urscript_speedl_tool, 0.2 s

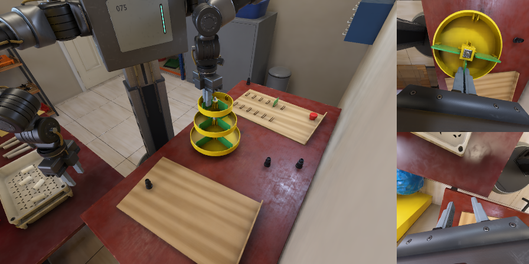R -438 538 388, 0 100 0, 11 0 99, 40. L 14 436 642, -1 100 0, 62 0 -78, 2. Base. Camera 679, -3 68 74, 100 5 0

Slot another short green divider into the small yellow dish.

speedl(in_tool([0.000, 0.000, 0.000, 0.00, 0.00, 0.00]), a=5) # right
rq_move(163) # right
speedl(in_tool([0.000, -0.001, 0.017, 0.00, 0.00, 0.00]), a=5) # left
rq_move(255) # left
set_base([0.000, 0.000, 0.00])
